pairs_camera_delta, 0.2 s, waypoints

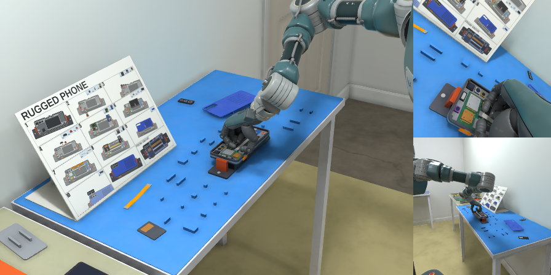R 85 36 1451, 2 87 50, -80 -28 52, 4, tips 17 33 106, 18 61 107, 6 44 74, -10 41 66, -21 39 59. Base. Camera 799, -3 -86 -50

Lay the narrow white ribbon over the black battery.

position x=-2 y=-1 z=+1 rotation rx=+0.1 ry=-0.1 rz=+0.0 grip=+2 thumb thumb_x=-1 thumb_y=-2 thumb_z=+1 index index_x=+0 index_y=+0 index_z=+0 middle middle_x=+0 middle_y=+1 middle_z=+0 ring ring_x=+0 ring_y=+0 ring_z=+0 little little_x=-1 little_y=+0 little_z=+0 | base forward=+0 left=+0 turn_left=+0.0
